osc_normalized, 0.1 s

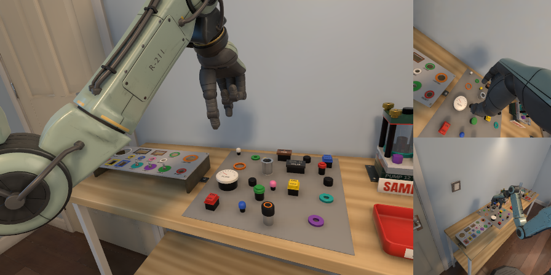R 587 28 195, 0 0 -100, 91 42 0, 44, tips 20 13 149, 19 99 150, 8 52 90, -14 48 80. Camera 244 -344 333, 57 74 -35, 76 -64 -12

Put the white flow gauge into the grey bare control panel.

[0.000, 0.000, -0.053, 0.000, 0.000, 0.000, 0.23, 0.000, 0.000, 0.000, 0.000, 0.000, 0.000, 0.000, 0.000, 0.000, 0.000, 0.000, 0.000]
